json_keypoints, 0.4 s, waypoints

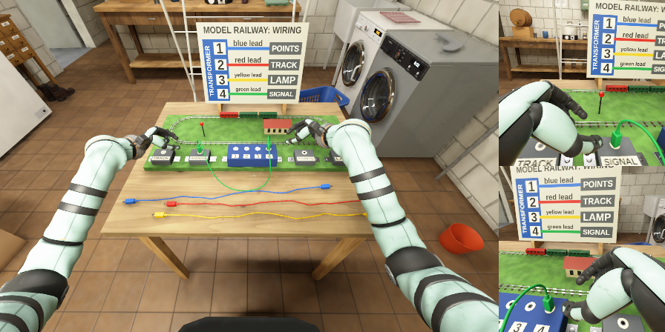R 638 -122 137, 20 71 -68, 97 -22 5, 17, tips 13 19 104, 13 59 106, 5 37 62. L 630 235 120, 31 -70 -65, -95 -31 -12, 17, tips 13 -19 104, 12 -59 105, 6 -37 63. Base. Head 0 40. Camera 153 1 549, 66 0 -75, 0 -100 0
{"right": {"points": [613.7, -207.4, 218.1, 619.9, -118.1, 136.1, 655.7, -126.4, 138.1], "thumb": [12.9, 18.6, 104.1], "index": [13.2, 59.3, 105.5], "middle": [5.5, 36.7, 61.8]}, "left": {"points": [593.2, 318.5, 197.5, 612.5, 229.0, 117.8, 647.3, 240.2, 122.1], "thumb": [13.2, -18.5, 104.4], "index": [12.5, -59.5, 105.2], "middle": [5.7, -36.5, 62.7]}, "base": [0.0, 0.0, 0.000], "head": [0.002, 0.704]}

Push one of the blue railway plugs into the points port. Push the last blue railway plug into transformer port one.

{"right": {"points": [592.0, -197.3, 241.1, 588.9, -153.9, 127.8, 625.2, -156.8, 131.6], "thumb": [12.8, 18.7, 104.1], "index": [13.8, 59.2, 105.5], "middle": [5.4, 36.2, 62.4]}, "left": {"points": [562.5, 313.9, 231.9, 567.0, 267.8, 119.6, 603.2, 274.5, 124.5], "thumb": [13.0, -18.7, 104.4], "index": [12.4, -60.1, 105.2], "middle": [5.7, -36.6, 62.9]}, "base": [-0.1, 0.0, 0.001]}
